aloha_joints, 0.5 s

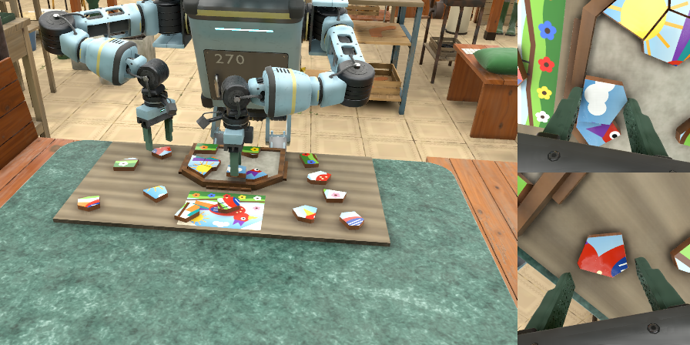R joints 117 58 -110 136 75 -76 21, 345 -229 51, 0 0 -100, 86 -51 0, 69. L joints 104 15 -87 94 77 -90 -12, 478 17 61, -1 0 -100, -100 0 1, 47. Torso joints 393. Base. Camera 1633 176 716, -86 -7 -50, -10 100 2
[1.820, 0.268, -1.520, 1.632, 1.349, -1.573, -0.208, 0.43, 2.044, 1.006, -1.914, 2.382, 1.303, -1.332, 0.371, 0.63, 0.393, 0.000, 0.000, 0.000]

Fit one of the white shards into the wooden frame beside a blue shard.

[1.798, 0.264, -1.533, 1.617, 1.325, -1.552, -0.216, 0.34, 2.004, 0.996, -1.931, 2.362, 1.253, -1.309, 0.374, 0.63, 0.393, 0.000, 0.000, 0.000]
